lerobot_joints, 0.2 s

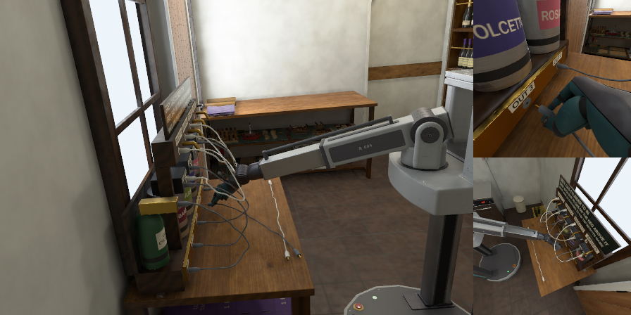R joints 20 72 239 -26 -30 93, 842 -301 46, 59 19 -78, 17 -98 -11, 0, tips 17 35 122, 16 62 122, 7 32 70, -8 29 64, -17 31 56. Torso joints 686. Base. Camera 686 1162 798, 2 -94 -34, -100 1 -8
{"j1.pos": 19.8, "j2.pos": 72.2, "j3.pos": 238.7, "j4.pos": -25.7, "j5.pos": -30.1, "j6.pos": 93.1, "grip.pos": 0, "thumb_x.pos": 17.3, "thumb_y.pos": 35.1, "thumb_z.pos": 122.4, "index_x.pos": 15.8, "index_y.pos": 61.5, "index_z.pos": 122.1, "middle_x.pos": 6.6, "middle_y.pos": 32.2, "middle_z.pos": 69.9, "ring_x.pos": -7.8, "ring_y.pos": 29.1, "ring_z.pos": 63.7, "little_x.pos": -17.0, "little_y.pos": 31.1, "little_z.pos": 56.1, "t1.pos": 685.9, "forward.pos": 0.0, "left.pos": 0.0, "turn_left.pos": 0.0}

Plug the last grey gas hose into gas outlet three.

{"j1.pos": 19.8, "j2.pos": 72.2, "j3.pos": 238.5, "j4.pos": -25.7, "j5.pos": -30.1, "j6.pos": 93.1, "grip.pos": 0, "thumb_x.pos": 18.4, "thumb_y.pos": 43.2, "thumb_z.pos": 119.9, "index_x.pos": 16.8, "index_y.pos": 52.6, "index_z.pos": 120.1, "middle_x.pos": 6.6, "middle_y.pos": 31.9, "middle_z.pos": 69.7, "ring_x.pos": -8.1, "ring_y.pos": 29.3, "ring_z.pos": 62.4, "little_x.pos": -16.6, "little_y.pos": 31.2, "little_z.pos": 57.4, "t1.pos": 685.9, "forward.pos": 0.0, "left.pos": -0.1, "turn_left.pos": 0.0}
